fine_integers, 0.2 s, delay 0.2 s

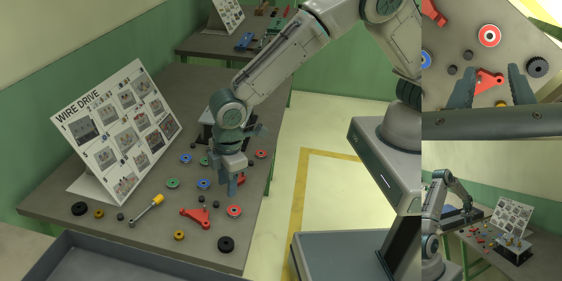R 597 158 113, -1 0 -100, -39 92 1, 38. Base. Camera 654 746 677, -3 -81 -58, -100 4 -1
59662,15790,11301,6209,-30666,-41,3823,0,0,0

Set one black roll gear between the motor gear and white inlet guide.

60258,24569,7691,8220,-30248,-82,3823,-2,1,2
